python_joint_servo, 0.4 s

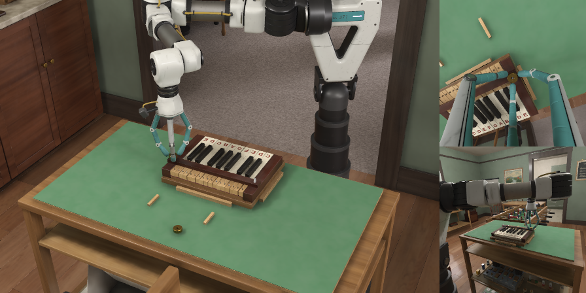R joints 75 102 -75 123 91 -86 -161, 358 -556 86, 0 0 -100, -100 -4 0, 28, tips 0 -20 199, 18 10 199, -18 10 199. Torso joints 341. Base. Camera 1845 -456 1072, -84 2 -54, 4 100 -3
arm.servo_j([1.314, 1.777, -1.309, 2.139, 1.596, -1.508, -2.816])
arm.gripper.move(0.028)
arm.move_thumb(0.000, -0.020, 0.199)
arm.move_index(0.018, 0.010, 0.199)
arm.move_middle(-0.018, 0.010, 0.199)
torso.move(0.341)
base.move(0.000, 0.000, 0.000)

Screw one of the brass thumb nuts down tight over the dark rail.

arm.servo_j([1.352, 1.774, -1.342, 2.136, 1.594, -1.517, -2.235])
arm.gripper.move(0.021)
arm.move_thumb(0.000, -0.018, 0.199)
arm.move_index(0.015, 0.008, 0.199)
arm.move_middle(-0.014, 0.008, 0.200)
